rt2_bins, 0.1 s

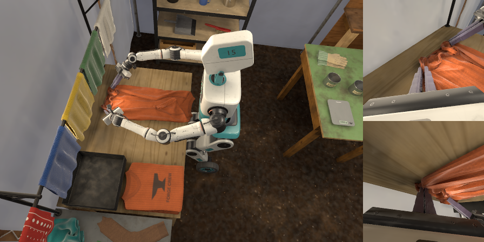R 766 -109 832, 53 56 -64, -67 74 9, 3. L 763 92 829, 53 -55 -64, -66 -74 9, 8. Base. Camera 264 866 2304, -1 -46 -89, -99 -9 6

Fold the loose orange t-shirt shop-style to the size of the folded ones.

0 128 126 128 128 127 128 249 129 131 127 128 129 128 240 128 128 128
